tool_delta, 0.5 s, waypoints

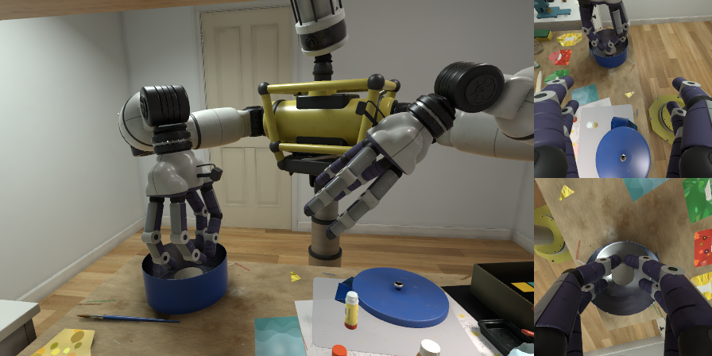R -177 326 630, 13 99 -6, -43 -1 -90, 5, tips 29 -16 235, 29 15 234, -29 49 235, -29 -49 235. L 134 204 630, -70 69 18, 26 0 97, 202, tips 30 117 234, 29 -117 235, -29 -117 235, -29 117 235. Camera 430, 0 24 97, 100 2 0

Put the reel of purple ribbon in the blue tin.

R509500442500501500501t500500500i500500501m500500500r500500500 L500500499500500500499i500500500m500500500r500499500
